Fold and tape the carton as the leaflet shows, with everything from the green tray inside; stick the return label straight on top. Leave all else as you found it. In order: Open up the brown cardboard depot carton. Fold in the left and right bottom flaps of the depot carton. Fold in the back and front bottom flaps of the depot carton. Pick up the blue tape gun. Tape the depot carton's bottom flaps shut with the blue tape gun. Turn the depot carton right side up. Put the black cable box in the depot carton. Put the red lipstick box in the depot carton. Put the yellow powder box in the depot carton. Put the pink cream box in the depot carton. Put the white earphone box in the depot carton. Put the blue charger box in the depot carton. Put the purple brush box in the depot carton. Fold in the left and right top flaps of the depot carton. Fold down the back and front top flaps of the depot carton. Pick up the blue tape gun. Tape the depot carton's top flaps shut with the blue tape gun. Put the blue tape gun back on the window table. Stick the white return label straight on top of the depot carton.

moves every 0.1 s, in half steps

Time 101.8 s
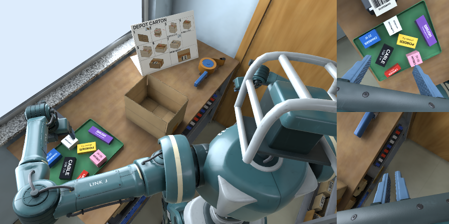C555 R602708429494591540599500515012e675670379 L412710350497599512598501521086e442637277

L487606466488520498500
L487604466488520498492
L487604466490522500500
L487598468490520500500
L491558481494512499500
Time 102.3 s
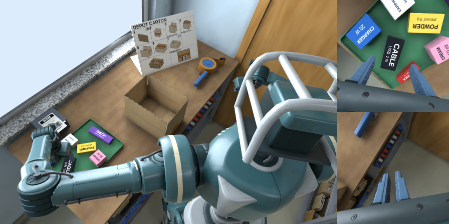C555 R602707429494591540599500515012e675670379 L408739341500600501600500501070e438643285

L497518494
hold
hold
L500528500
L500556498
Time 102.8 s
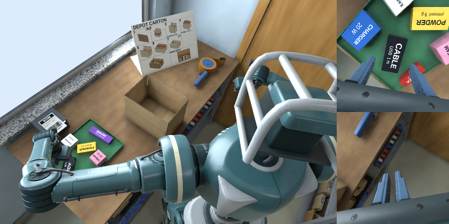C555 R602707429494591540599500515012e675670379 L407743340500600500600500499070e438645287

L502564498
L502558500
L502548498
L500534498500500500470
L500518500
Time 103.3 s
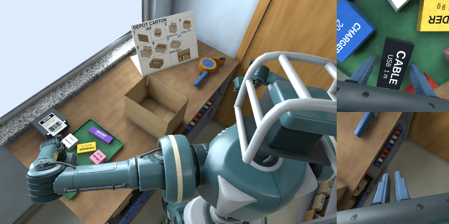C555 R602708429494591540599500515012e675670379 L408758339500600500600500499068e436652294

hold
hold
hold
hold
L500492500
